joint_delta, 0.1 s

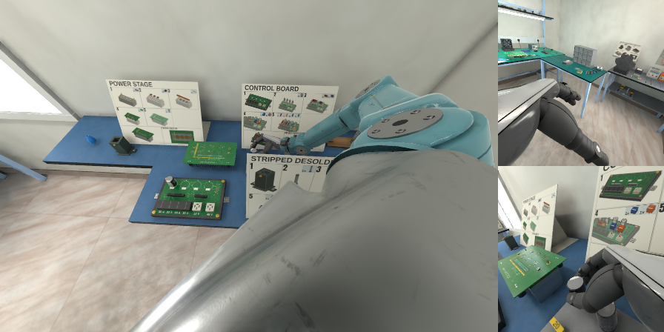R joints 47 69 -106 78 72 33 71, 422 -398 850, 33 73 -60, 91 -42 0, 23, tips 15 27 124, 20 65 125, 4 66 126. L joints 133 37 -134 141 66 -106 -148, 420 297 1185, 76 11 -64, 15 -99 0, 96, tips 15 12 123, 21 -106 124, 4 -106 125. Torso joints 404. Base. Head -44 56. Camera 90 -49 1448, 40 -38 -83, -69 -72 0

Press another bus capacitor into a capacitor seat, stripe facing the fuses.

R491494504492511506494485t501522493i500486496m501491497 B500500500
